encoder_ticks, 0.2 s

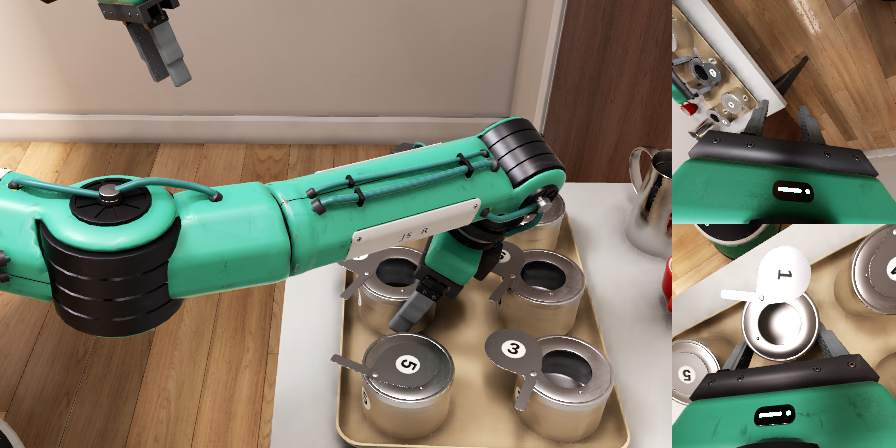R joints 84 62 -88 47 109 -102 48, 590 -635 36, -19 38 -91, 89 46 0, 86. L joints 93 -15 -75 71 81 -86 82, 527 -298 202, 14 -31 -94, 9 95 -30, 45. Torso joints 522. Camera 74 -1050 663, 54 56 -63, 72 -69 0
2999,2752,1048,2580,3285,890,2598,86,3110,1875,1196,2854,2973,1072,2979,45,522

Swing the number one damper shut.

3027,2757,1049,2588,3281,865,2610,76,3109,1876,1195,2856,2972,1073,2980,45,523
